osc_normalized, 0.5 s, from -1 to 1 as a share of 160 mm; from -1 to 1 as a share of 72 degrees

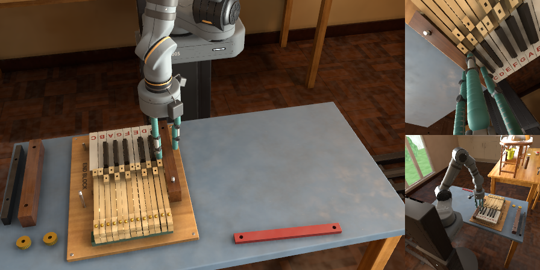R 409 -101 65, 0 -1 -100, 0 -100 1, 45. Base. Camera 1219 -150 840, -72 14 -67, 19 98 0

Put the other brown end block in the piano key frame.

[0.000, -0.001, -0.013, 0.000, 0.000, 0.000, 0.06, 0.000, 0.000, 0.000]
